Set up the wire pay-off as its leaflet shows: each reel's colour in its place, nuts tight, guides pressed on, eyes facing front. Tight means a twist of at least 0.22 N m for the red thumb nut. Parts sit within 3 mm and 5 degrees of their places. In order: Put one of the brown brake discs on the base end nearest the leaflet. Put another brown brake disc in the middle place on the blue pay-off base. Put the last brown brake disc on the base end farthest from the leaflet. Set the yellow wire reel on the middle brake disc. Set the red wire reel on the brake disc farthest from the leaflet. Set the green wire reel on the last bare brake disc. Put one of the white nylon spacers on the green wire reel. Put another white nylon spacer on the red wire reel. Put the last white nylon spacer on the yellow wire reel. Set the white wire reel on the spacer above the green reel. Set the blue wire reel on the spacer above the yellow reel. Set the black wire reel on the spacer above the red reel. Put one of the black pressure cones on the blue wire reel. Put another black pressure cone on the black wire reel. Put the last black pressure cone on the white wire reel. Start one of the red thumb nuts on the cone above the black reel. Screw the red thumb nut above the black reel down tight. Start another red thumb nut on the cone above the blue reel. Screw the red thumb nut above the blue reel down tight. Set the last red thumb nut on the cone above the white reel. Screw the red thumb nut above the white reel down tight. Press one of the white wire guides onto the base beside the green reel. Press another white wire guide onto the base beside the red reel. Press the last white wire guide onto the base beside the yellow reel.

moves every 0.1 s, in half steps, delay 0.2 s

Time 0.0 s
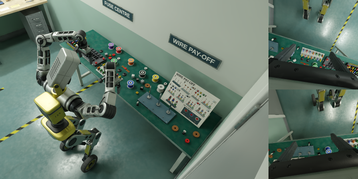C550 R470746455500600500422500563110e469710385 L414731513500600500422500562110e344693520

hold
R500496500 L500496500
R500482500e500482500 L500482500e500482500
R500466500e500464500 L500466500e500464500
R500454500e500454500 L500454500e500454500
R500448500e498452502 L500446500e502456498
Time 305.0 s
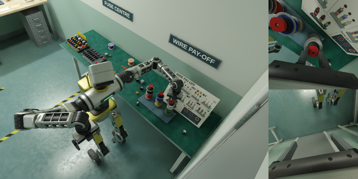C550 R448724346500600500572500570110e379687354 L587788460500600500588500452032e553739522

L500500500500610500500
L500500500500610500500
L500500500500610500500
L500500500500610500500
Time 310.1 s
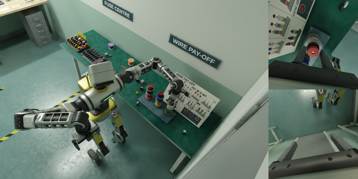C550 R448724346500600500572500570110e379687354 L588788460500600500464500407045e552740522

L500500500500496500500
L500500500500500500460
L500500500500500500460
L500500500500502500468
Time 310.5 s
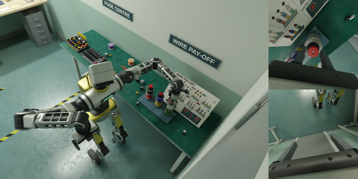C550 R448724346500600500572500570110e379687354 L587788460500600500475500403032e553740522

hold
L500500500500508500500
L500500500500546500500
L500500500500588500500
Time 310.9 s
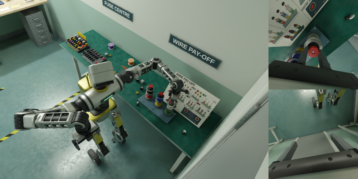C550 R448724346500600500572500570110e379687354 L587788460500600500472500404032e553740522

L500500500500608500500
L500500500500612500500
L500500500500612500500
L500500500500612500500
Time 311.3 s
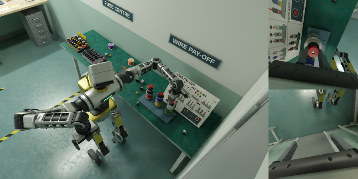C550 R448724346500600500572500570110e379687354 L588788460500600500411500455032e553740522

L500500500500612500500
L500500500500612500500
L500500500500612500500
L500500500500612500500
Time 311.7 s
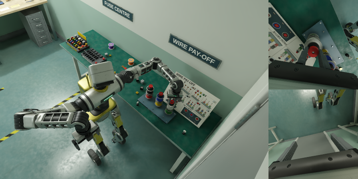C550 R448724346500600500572500570110e379687354 L588788460500600500403500525032e552740522

L500500500500612502500
L500500500500614502500
L500500500500614500500
L500500500500608500500
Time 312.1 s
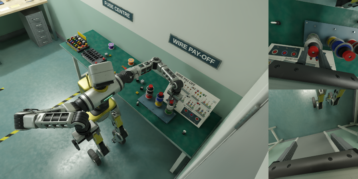C550 R448724346500600500572500570110e379687354 L588788460500600500453500588032e552740522

L500500500500580500500
L500500500500548500500
L500500500500522500500
hold
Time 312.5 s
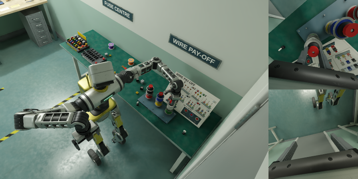C550 R448724346500600500572500570110e379687354 L588788460500600500508500600034e552740522

hold
L500500500500502500515
hold
hold
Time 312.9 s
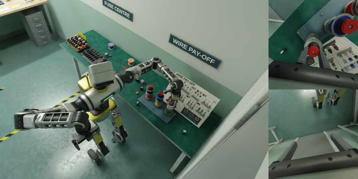C550 R448724346500600500572500570110e379687354 L588788460500600500512500599046e552740522

hold
L500496500
L500474498500494502500e506498494
L502450492500482504492
L507442478500460506500
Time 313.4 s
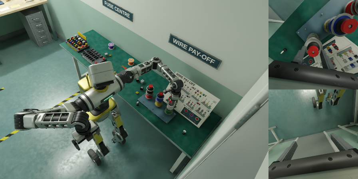C550 R448724346500600500572500570110e379687354 L588786460500600500510500599048e553739522

L512450469500440508500
L514452463499428510500e531516448
L514454461497426510500e527494456
L514452461496426508500e522486461
